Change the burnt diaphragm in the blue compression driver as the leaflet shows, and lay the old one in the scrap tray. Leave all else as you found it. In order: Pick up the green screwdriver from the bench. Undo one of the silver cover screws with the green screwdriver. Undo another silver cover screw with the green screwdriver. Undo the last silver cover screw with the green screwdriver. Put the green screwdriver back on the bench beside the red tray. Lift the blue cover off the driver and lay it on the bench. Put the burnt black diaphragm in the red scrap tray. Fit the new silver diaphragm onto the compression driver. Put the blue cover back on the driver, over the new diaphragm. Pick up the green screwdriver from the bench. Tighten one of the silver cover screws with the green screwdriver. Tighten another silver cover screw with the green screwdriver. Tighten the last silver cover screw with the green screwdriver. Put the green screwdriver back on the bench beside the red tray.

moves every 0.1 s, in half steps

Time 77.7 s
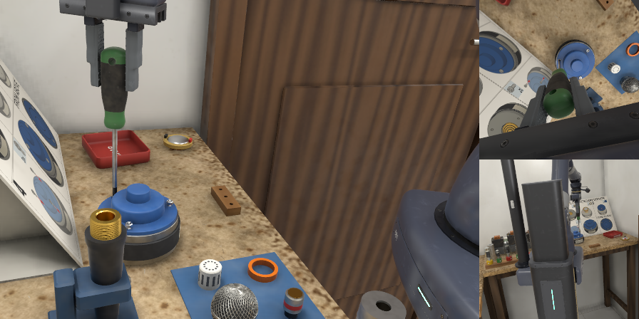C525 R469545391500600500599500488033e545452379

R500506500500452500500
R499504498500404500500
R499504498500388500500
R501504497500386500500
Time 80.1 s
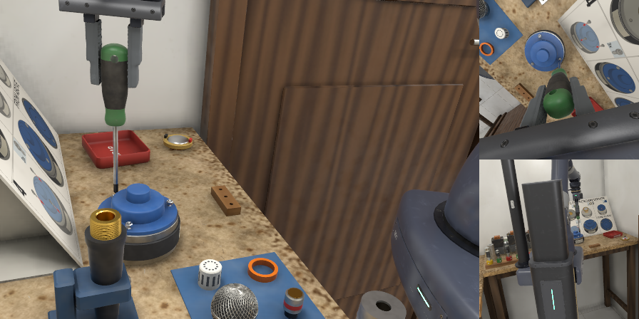C525 R470544390500600500400500505033e546451379

R501498502500610500500
R500498500500610500500
R500498500500612500500
R500498500500612500500
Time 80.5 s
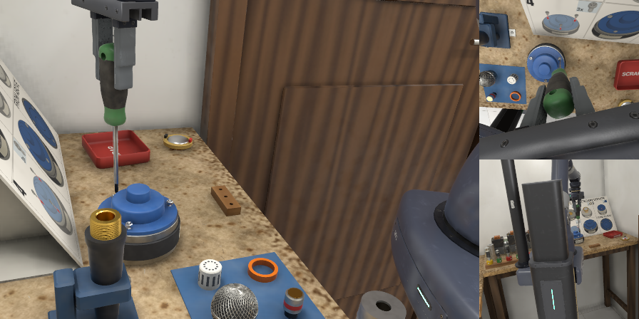C525 R469543390500600500438500579033e546451379

R501500502500614500500
R501498502500610500500
R501498502501614502500
R501498502501612502500
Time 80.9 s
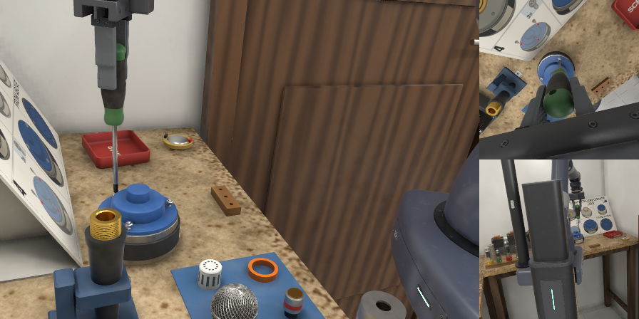C525 R469543390500600500519500598033e546451379

R501498502500614500500
R501498504500612500500
R503500503500614500500
R503498503500614500500
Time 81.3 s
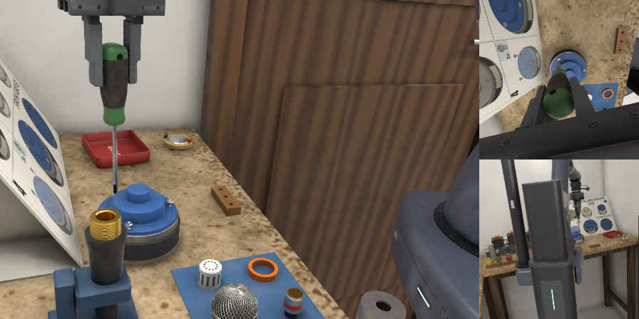C525 R469544391500600500587500550033e546451379

R503498501500612500500
R503498501500612500500
R503498501500612500500
R504498500501612502500
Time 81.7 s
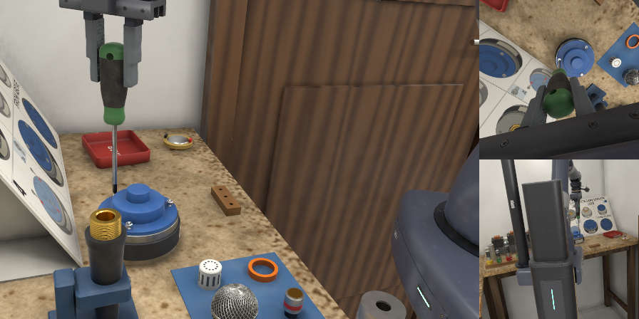C525 R469543391500600500595500468033e546452379

R504498500503612501500
R504500500500606500500
R503506501500564500500
R503512501500524500500
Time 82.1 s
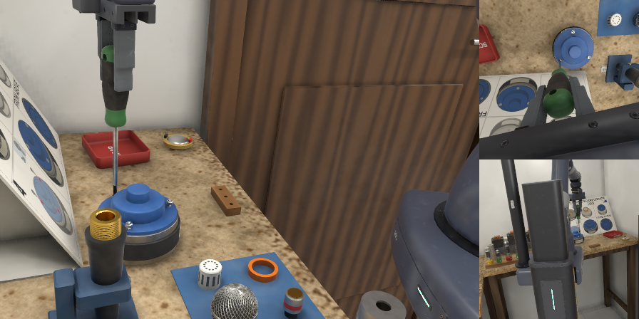C525 R470544391500600500559500419033e546451379

R502508499
hold
hold
R501504502500452500500
R500504500500404500500
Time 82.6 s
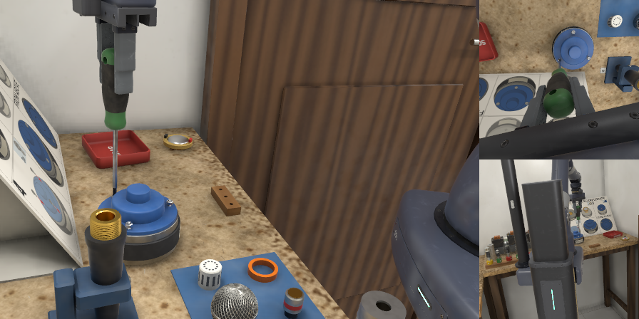C525 R470545391500600500570500428033e545452379

R498504501500388500500
R500504500500384500500
R500504500500386500500
R500504500500386500500
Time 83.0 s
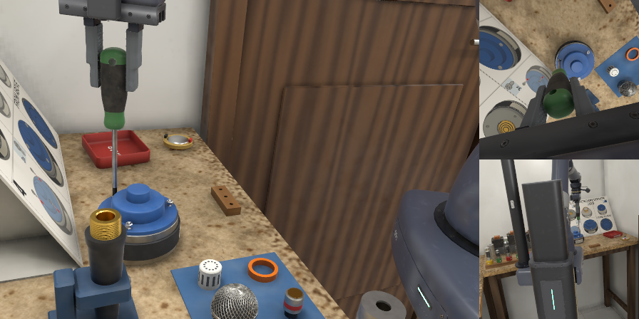C525 R469545391500600500600500505033e545452379

R499504498500386500500
R501504497500384500500
R501504497499384498500
R502504499499384498500
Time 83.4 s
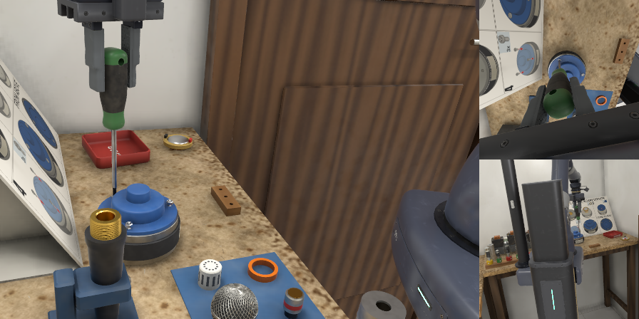C525 R469545391499600500563500578033e545452379

R504504499499384498500
R504504499500384500500
R504504499501384497500
R504504499501382497500
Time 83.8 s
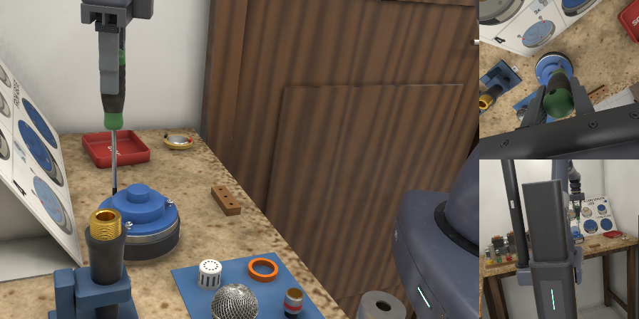C525 R469545390499600500482500598033e545452379

R504504500501384497500
R506504500499384498500
R505504502501388497500
R505504502502384499500
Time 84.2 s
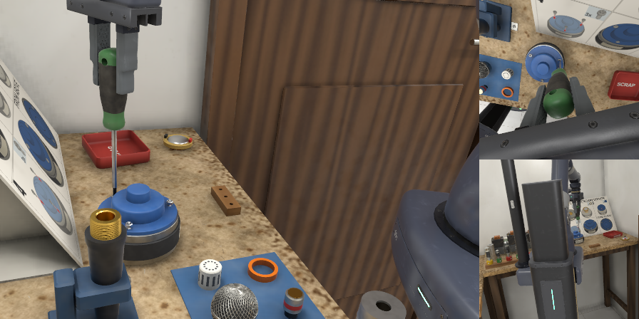C525 R469545390499600499414500550033e545452379

R505504502502384499500
R505504502502386499500
R503504503502386499500
R503502503502394499500
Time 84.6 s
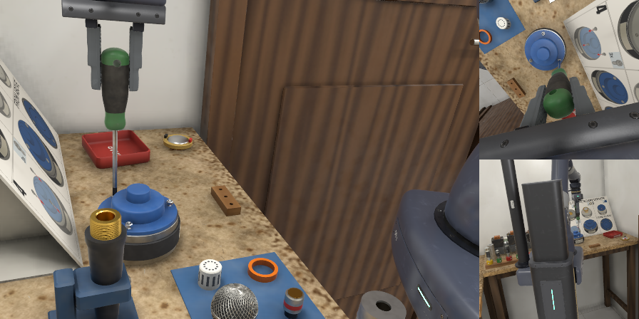C525 R470545390499600499405499468033e546451379

R503496503502432499500
R503490503502482499500
R501488502502542499500
R500494500502590499500
